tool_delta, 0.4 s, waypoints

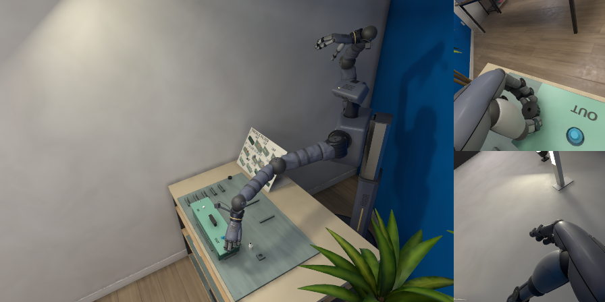R 490 393 1515, -62 73 29, -78 -60 -16, 96, tips 15 -12 123, 21 106 124, 4 106 125, -13 107 122, -28 104 102. L -98 1109 886, -16 99 4, 20 0 98, 23, tips 16 -27 125, 24 -64 125, 6 -66 125, -10 -40 66, -21 -39 59. Base. Camera 1219, -5 53 84, 100 10 0

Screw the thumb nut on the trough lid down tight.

R500500500501500500500 L500499500494482581483t500476493i499509497m500510496r500500495l501500496 B499500500
